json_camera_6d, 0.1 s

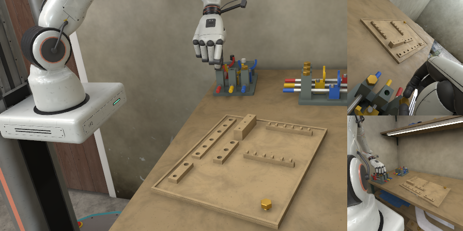R 165 -169 1347, 13 90 42, -24 44 -87, 5, tips 23 46 155, 26 82 157, 9 62 91, -14 58 81, -31 59 74. Base. Camera 541, -13 -90 -42
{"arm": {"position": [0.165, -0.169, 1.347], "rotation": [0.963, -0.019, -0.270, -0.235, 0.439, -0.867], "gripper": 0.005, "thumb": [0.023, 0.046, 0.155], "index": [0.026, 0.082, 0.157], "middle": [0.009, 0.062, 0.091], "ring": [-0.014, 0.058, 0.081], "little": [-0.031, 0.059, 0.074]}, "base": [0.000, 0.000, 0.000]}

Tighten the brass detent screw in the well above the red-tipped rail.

{"arm": {"position": [0.167, -0.168, 1.350], "rotation": [0.885, 0.082, -0.458, -0.446, 0.429, -0.785], "gripper": 0.000, "thumb": [0.029, 0.072, 0.141], "index": [0.031, 0.059, 0.143], "middle": [0.009, 0.063, 0.089], "ring": [-0.015, 0.060, 0.080], "little": [-0.031, 0.059, 0.073]}, "base": [0.000, 0.000, 0.000]}
